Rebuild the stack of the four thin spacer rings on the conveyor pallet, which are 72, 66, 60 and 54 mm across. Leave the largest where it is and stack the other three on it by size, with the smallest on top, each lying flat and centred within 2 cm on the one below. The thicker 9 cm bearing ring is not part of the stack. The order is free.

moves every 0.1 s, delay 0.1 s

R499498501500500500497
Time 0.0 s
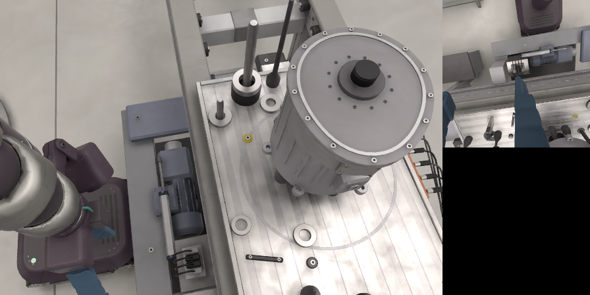C567 R448667278500600500482500598116e412544290

R501500505501498500500
R506503511501496499491
R513507519502492498500
R519510527503488498491
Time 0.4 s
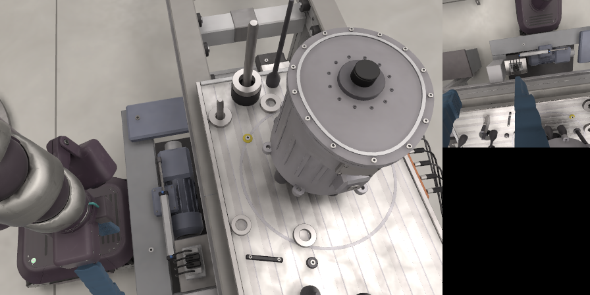C567 R450669281500600501477499597106e413545290

R523512532504486497500
R525513536505485496493
R526514537505484495500
R526515538504483495494
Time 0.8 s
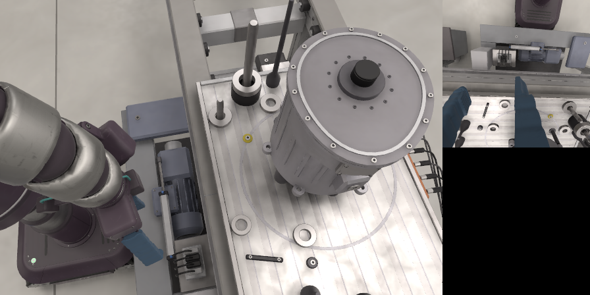C567 R463676296503600508454494588091e423553293

R526515538504483494500
R527515538504484493493
R527515537504484493500
R528515538504484493491
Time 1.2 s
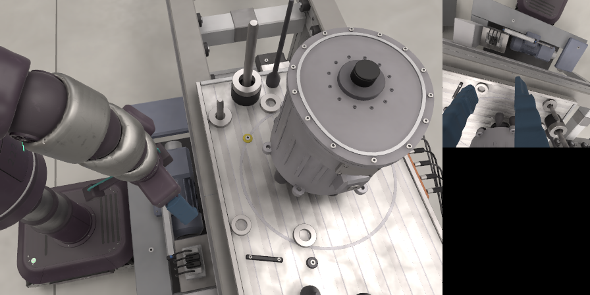C567 R474682310506599514435494575077e430559297

R528514538503484492500
R526514537503485492493
R526515537503485492500
R527515536503484492494
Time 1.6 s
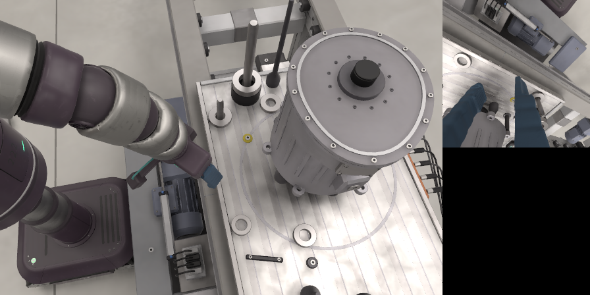C567 R487690326511597520418497557062e438568304

R527514537502484491500
R528515537502485490493
R527515538502485490500
R528514536501485490491
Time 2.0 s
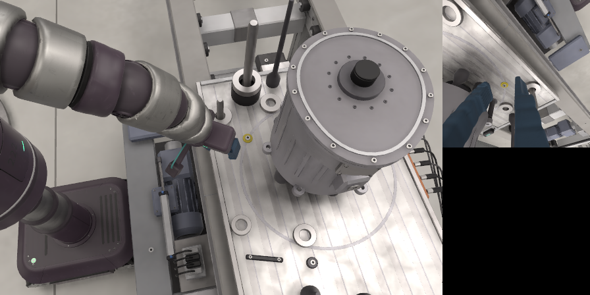C567 R500697342515595527407505535049e446579313

R526515536500485490500
R528514535500486489493
R528515535500486489500
R528515536500486488494
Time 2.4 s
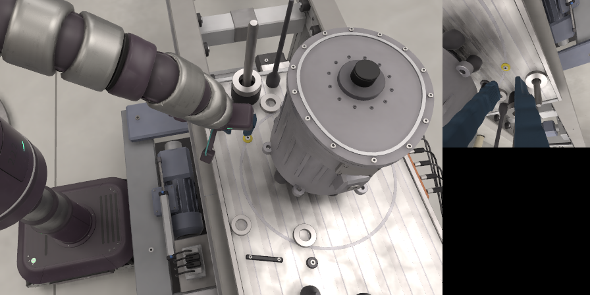C567 R514704359520592534402518510033e454593331

R528515536499487488500
R527514536499487488493
R526514533500487488500
R522513529500489490500
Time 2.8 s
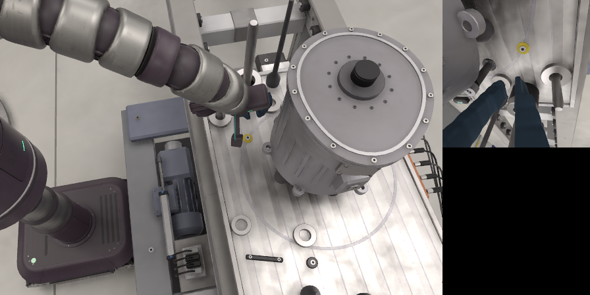C567 R525711373525590537405530491020e458602342

R519508524500491491500
R513505517500494493500
R508501510500497495500
hold
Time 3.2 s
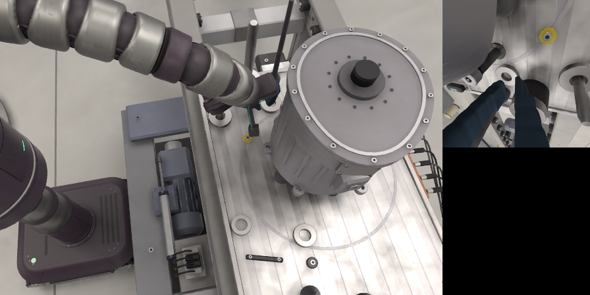C567 R532715382528587540410538479020e462612350

hold
hold
hold
hold
hold
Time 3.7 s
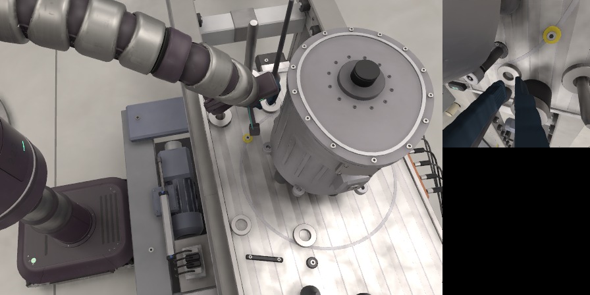C567 R533715383530587540411540479020e462612350

R498497499
R498497498
hold
hold
R500499501
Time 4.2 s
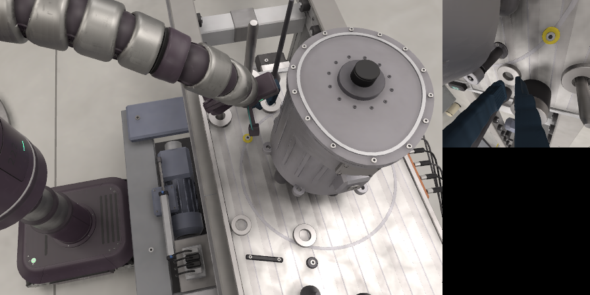C567 R533715382530587540411540479020e462612350

R503501506
R507503512501501499500
R511506516502503499500
R513507517502505500500
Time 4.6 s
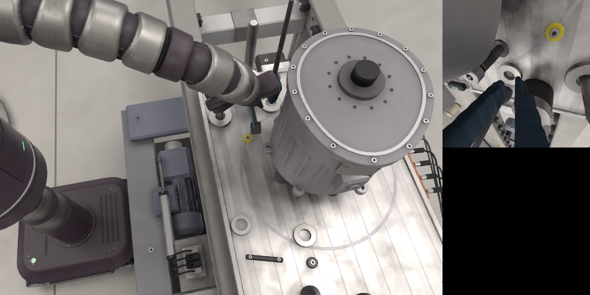C567 R535716385530587540411540480020e462615352

R512506515503506501500
R510505511504507501500
R507504509505507500500
R506504507504506500500
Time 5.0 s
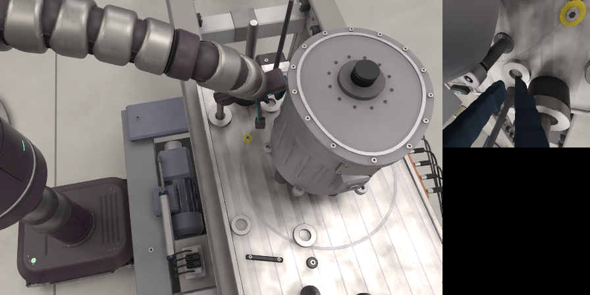C567 R540720391531586541408538488020e465623356

R505505505503505500500
R504507504502503500500
R501508503
R500508502e503507499
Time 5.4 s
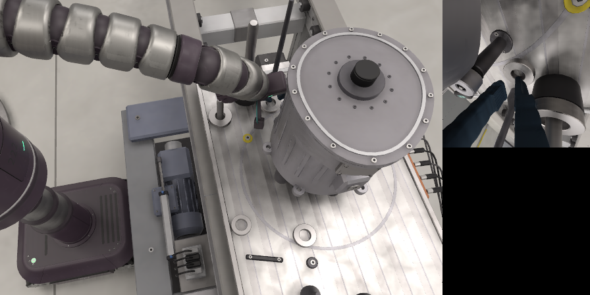C567 R543723393533585542407538497020e465628357

R499504501e502503498
Re501504500
hold
hold
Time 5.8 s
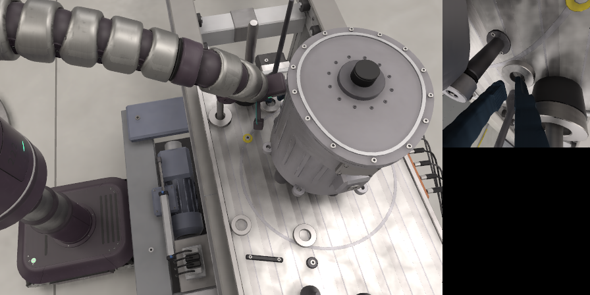C567 R543725394533584542408538497020e466629357

R497502497499498499500
R494502493497496498500
R491502490496494499500
R490502491496494499500
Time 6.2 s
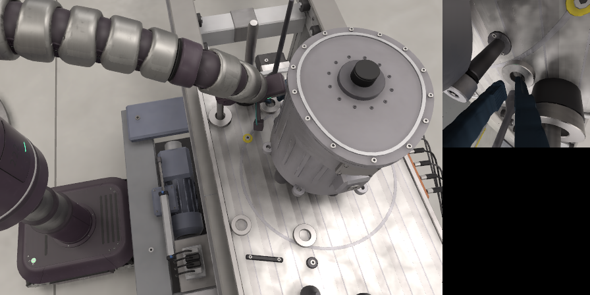C567 R542725393534584542408540494020e466628356

R489502489496494499500
R487503489496493499500
R486503487496493499500
R484503485497494499500
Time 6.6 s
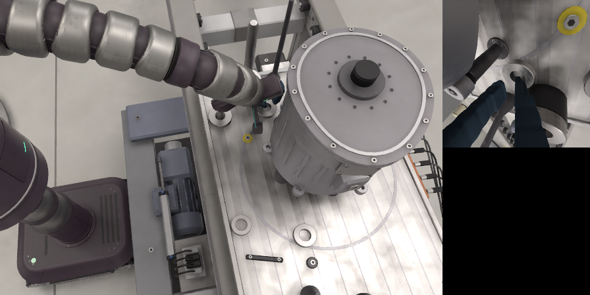C567 R538725389532586541410541483020e465624354

R482503484498496499500
R482503483498498500500
R480503483
R480504484
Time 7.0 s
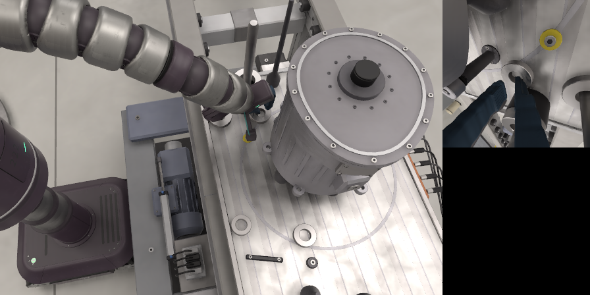C567 R532725384532586541413543478020e462618350

R481504486499499502500
R485503490
R490503494
R494503497
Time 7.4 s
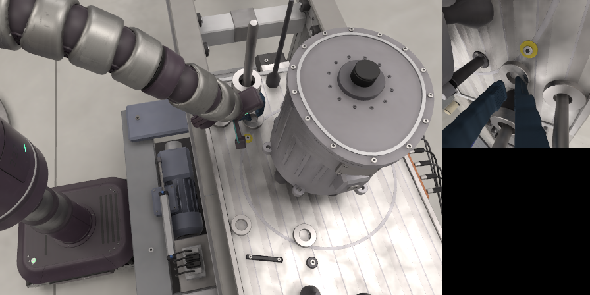C567 R525725379532586540413543477020e460614344

hold
hold
R498496499500501502505
R498489500501503504510
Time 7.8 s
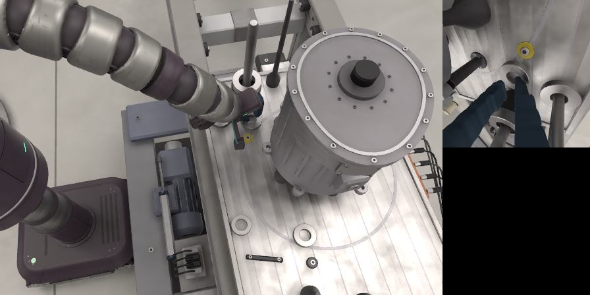C567 R524725378531586540412542476020e460614344

R497488501501506507500
R495493502501509510510
R495496502501512511500
R494497501501513511511
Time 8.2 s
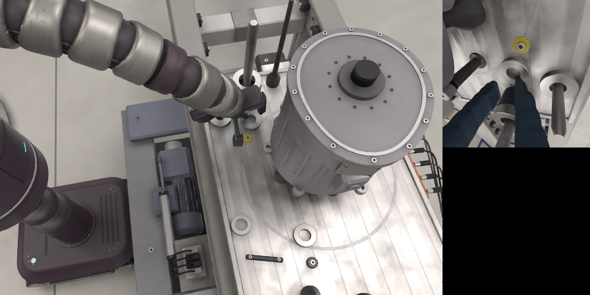C567 R523721379525589539407533485039e461610344

R494497502501513512500
R495497501500514512506
R495497501500514511500
R494497502499514510511
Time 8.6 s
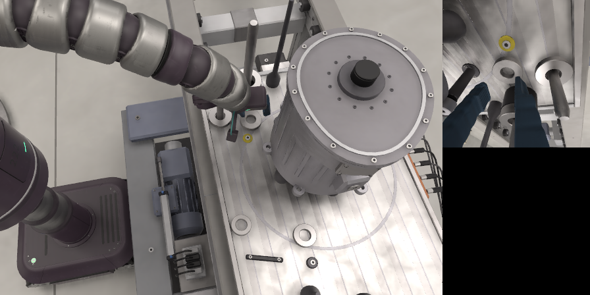C567 R521721379517592535401516506055e463610348

R496496502498514510500
R496496502498514510514
R496497501497514509500
R497497502496515508510
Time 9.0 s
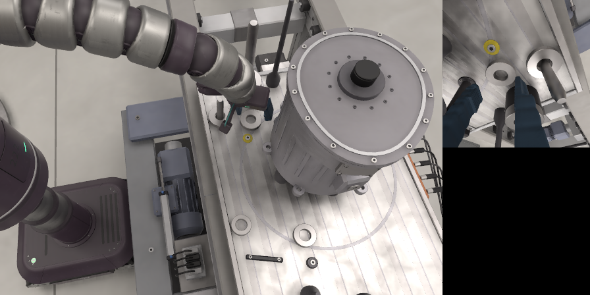C567 R519720380509595530404500527076e464611352

R498498502496514507500
R497498501497512506500
R500497500497509504500
R499497501498506503500e500510509
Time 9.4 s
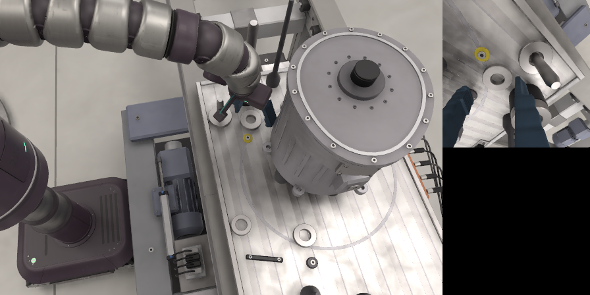C567 R519719380504597524412492547086e465614357

hold
hold
hold
hold
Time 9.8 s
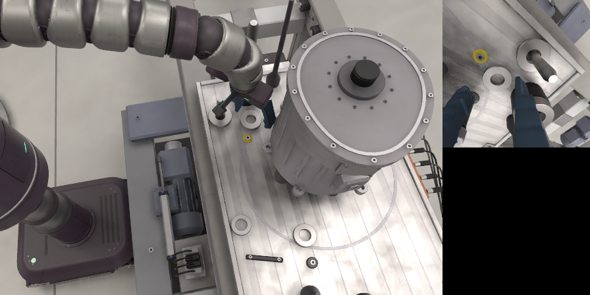C567 R519719381502597522415490552086e465615359

hold
R500506500
R500513501500501499500
R500515501
R500512501
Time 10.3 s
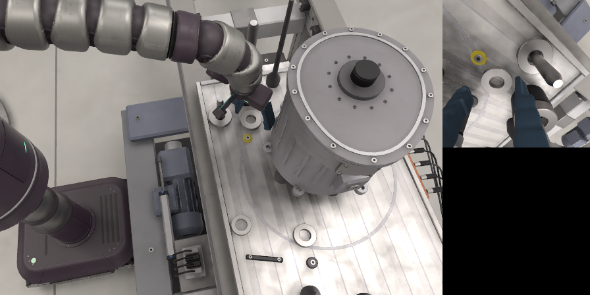C567 R519724381503598522415490552086e465620360

R500510501
R499508502
R499504502
hold
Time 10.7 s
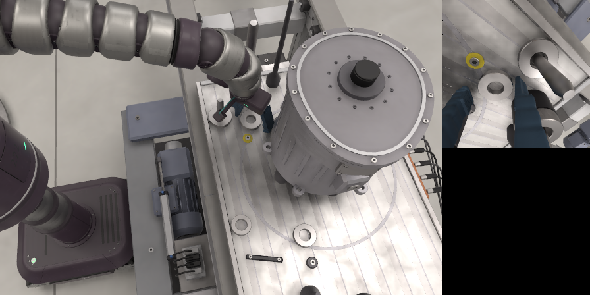C567 R519728382503597522415491553086e466623360

hold
R500497498500500500486
R502497497500500500465
R502498498
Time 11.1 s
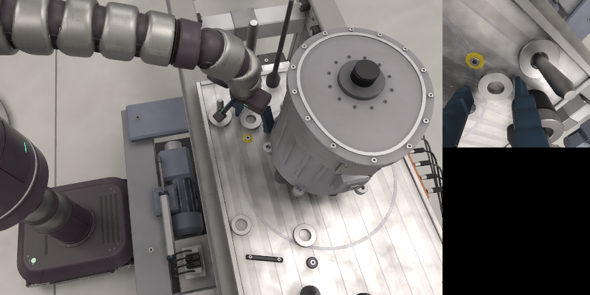C567 R520728382503597522415491553081e466623360

hold
R500498500
R500497499
R499490497
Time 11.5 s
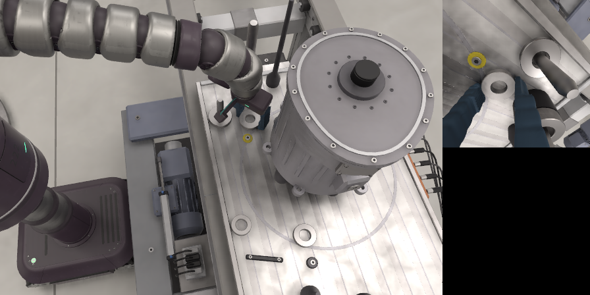C567 R520728381503597522415491553064e466624360

R499481494
R498471494
R497462495
R494454497500501501500
